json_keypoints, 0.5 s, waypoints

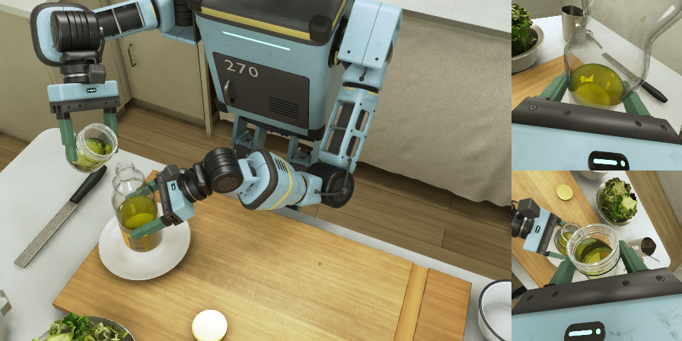R 585 -125 1268, 54 33 -78, 83 -35 43, 71. L 584 -74 1092, 58 -71 -40, -78 -63 -2, 84. Camera 1013 374 1910, -60 -25 -76, -40 92 1
{"right": {"points": [520.2, -164.4, 1360.9, 546.5, -109.0, 1248.1, 622.6, -141.1, 1287.0]}, "left": {"points": [513.7, 10.7, 1139.5, 543.2, -107.0, 1090.9, 623.9, -41.8, 1092.8]}}

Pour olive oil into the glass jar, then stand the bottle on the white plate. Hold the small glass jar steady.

{"right": {"points": [506.2, -211.0, 1342.0, 529.6, -122.6, 1254.3, 599.5, -160.0, 1273.1]}, "left": {"points": [512.7, 11.0, 1141.0, 546.3, -103.7, 1092.9, 619.2, -44.8, 1094.6]}}
